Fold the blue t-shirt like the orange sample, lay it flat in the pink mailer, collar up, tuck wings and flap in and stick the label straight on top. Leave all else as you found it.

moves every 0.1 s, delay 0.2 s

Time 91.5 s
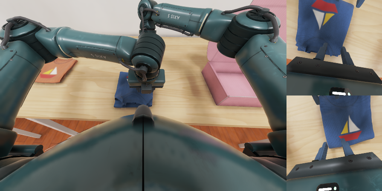C555 R504582347500595469400500501045e563529316 L503582314500595531600500499044e430533315 E500555

hold
R499502500500499500503 L499502500500500500503
R498505500 L499504500
R497508500 L498507500
R497510500 L498509500500500500504
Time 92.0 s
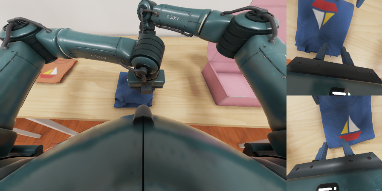C555 R504583347500595469400500500048e562529316 L503582314500595531600500500044e430533315 E500555

R498511500 L498510500
R499511500 L499510500
R500511500 L499510500
R500511500 L500511500
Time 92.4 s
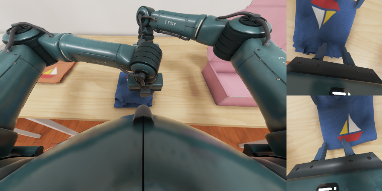C555 R503587347500595469400500500048e561531316 L502586314500595531600500500048e429535315 E500555

R500512500 L500511500
R501512500 L500510499
R500511500 L500510500
R500511500 L500510500
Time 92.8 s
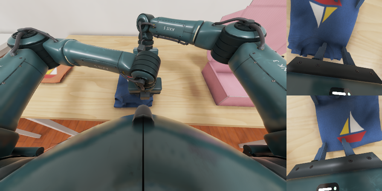C555 R503592347500595469400500500048e561534316 L502591314500595531600500500048e429538315 E500555

R500509501 L500508500
R500506501 L500505500
R500504500
L500503500
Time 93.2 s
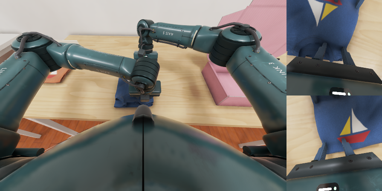C555 R503596347500595469400500500048e561536316 L502594314500595532600500500048e429540315 E500555

hold
R500503500500501500500
hold
R500502500500500500500
hold
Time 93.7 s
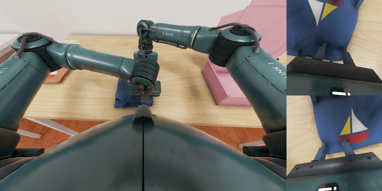C555 R503596347500595469400500500048e561536317 L502594314501595532600499500048e429540315 E500555

R500503500
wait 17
L499503500
R499503500500500500495 L498503500499500501495
R498503500 L497503500
R498503500500500500490 L497503500499500501490
R497503500 L497503500
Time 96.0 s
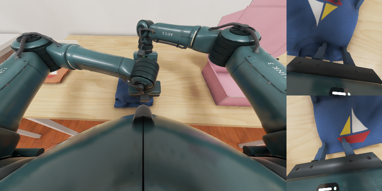C555 R503596347500595469400500500047e561536317 L502594314501595531600499500047e428540315 E500555

R497503500500500501496 L497503500500500501496
R497503500 L497503500
R497503500500500501495 L496503500500500501495
R497503500 L496503500
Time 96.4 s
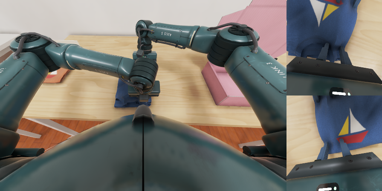C555 R502596347500595469400501500035e560536317 L501594314501595531600499499035e428540315 E500555

R497503500500500500494 L496503501499499501494
R497503499 L496503501
R497503499500500500495 L496503500499500501495
R497503500 L496503500
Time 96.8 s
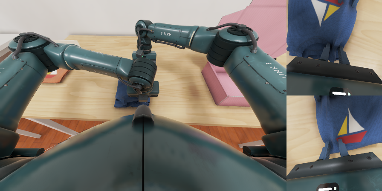C555 R501596347500595469400500500026e559536317 L501594314501595532600499500026e427540315 E500555

R497503500499500501494 L496503500500500501495
R497503500
R497503500500500500494 L497503500499500501494
R497503500 L496503500
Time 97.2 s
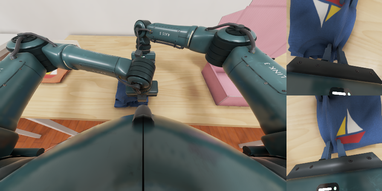C555 R500596347500595469400500501018e558536317 L500594314501595532600499500018e426540314 E500555

R497503500500499501495 L496503500499500501495
R497503500 L497503500
R497503500500500500496 L496503500500500501496
R497503500
